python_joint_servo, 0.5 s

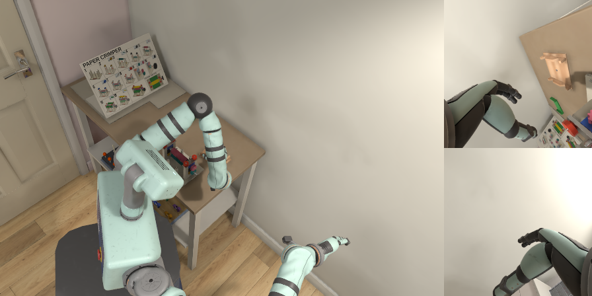R joints 107 81 -84 105 -140 50 -130, 647 -239 312, 47 7 -88, 87 13 48, 81, tips 13 -10 103, 18 89 104, 3 90 105. L joints 129 46 -133 124 132 -139 140, 412 322 172, -39 86 -32, -92 -40 4, 57, tips 13 -5 105, 20 -74 105, 5 -74 105. Torso joints 195. Base. Camera 94 -555 1363, 24 58 -78, 96 -28 9
right.servo_j([1.866, 1.410, -1.460, 1.830, -2.436, 0.879, -2.275])
right.gripper.move(0.081)
right.move_thumb(0.013, -0.010, 0.103)
right.move_index(0.018, 0.089, 0.104)
right.move_middle(0.003, 0.090, 0.105)
left.servo_j([2.244, 0.810, -2.326, 2.165, 2.302, -2.419, 2.448])
left.gripper.move(0.057)
left.move_thumb(0.013, -0.005, 0.105)
left.move_index(0.020, -0.074, 0.105)
left.move_middle(0.005, -0.074, 0.105)
torso.move(0.195)
base.move(0.000, 0.000, 0.000)

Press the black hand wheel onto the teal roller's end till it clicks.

right.servo_j([1.870, 1.411, -1.459, 1.829, -2.432, 0.881, -2.279])
left.servo_j([2.268, 1.268, -1.997, 2.142, 2.069, -2.399, 1.980])
left.move_thumb(0.013, -0.004, 0.105)
